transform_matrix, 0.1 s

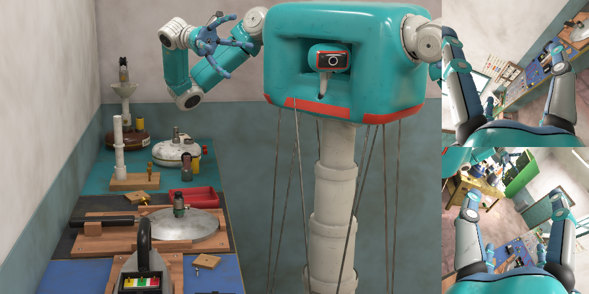R 357 -91 453, -1 100 -9, 100 2 4, 126, tips 0 -73 123, 72 0 123, 0 72 123, -72 0 123. L 254 450 458, 85 -52 -7, -52 -83 -20, 126, tips 0 73 123, 96 0 109, 0 -73 123, -96 0 109. Base. Camera 1353 921 617, -66 -69 -29, -72 69 0
right matrix: -0.045 0.999 -0.015 0.357 0.086 0.019 0.996 -0.091 0.995 0.043 -0.087 0.453; gripper: 0.126; thumb: 0.000 -0.073 0.123; index: 0.072 0.000 0.123; middle: 0.000 0.072 0.123; ring: -0.072 0.000 0.123
left matrix: -0.047 -0.523 0.851 0.254 -0.211 -0.827 -0.521 0.450 0.976 -0.204 -0.071 0.458; gripper: 0.126; thumb: 0.000 0.073 0.123; index: 0.096 0.000 0.109; middle: 0.000 -0.073 0.123; ring: -0.096 0.000 0.109
base: 0.000 0.000 0.000

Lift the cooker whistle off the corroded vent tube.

right matrix: -0.045 0.999 -0.014 0.357 0.086 0.018 0.996 -0.092 0.995 0.044 -0.087 0.452
left matrix: -0.048 -0.524 0.851 0.255 -0.211 -0.827 -0.521 0.449 0.976 -0.205 -0.070 0.459
base: 0.006 0.000 0.008
